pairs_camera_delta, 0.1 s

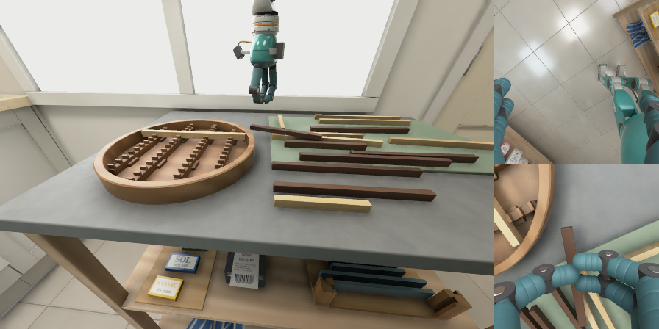R 40 -163 444, 0 84 54, 47 -47 74, 0, tips 0 -5 128, 12 4 129, -12 4 130. L -433 25 -258, 1 84 54, 69 -39 60, 126, tips 0 75 145, 12 -74 147, -12 -74 147. Base. Head -46 33. Camera 195, 0 -84 -54

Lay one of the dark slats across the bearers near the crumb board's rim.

R: position x=+2 y=+4 z=-1 rotation rx=+0.0 ry=-0.8 rz=-0.5 thumb thumb_x=+0 thumb_y=-1 thumb_z=+0 index index_x=+0 index_y=+1 index_z=+0 middle middle_x=+0 middle_y=+1 middle_z=+0 | base forward=+0 left=+0 turn_left=+0.0 | head pan=+0.1 tilt=+0.0
